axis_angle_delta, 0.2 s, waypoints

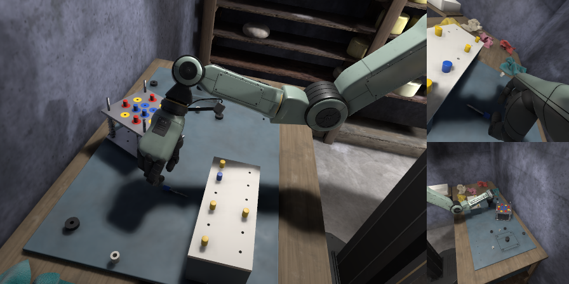R 688 201 948, 0 0 -100, 27 96 0, 10, tips 22 36 129, 23 77 130, 8 52 90, -13 48 79. Base. Camera 547 664 1493, 5 -75 -66, -98 -17 12

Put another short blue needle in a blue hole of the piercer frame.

position: 0.0 -0.1 -1.2; rotation: 0.00 0.00 1.00 1.0; gripper: 1.1; thumb: 0.0 -0.1 0.0; index: 0.0 0.1 0.0; middle: 0.0 0.0 0.0; ring: 0.0 0.0 -0.1
base: 0.0 0.0 0.0
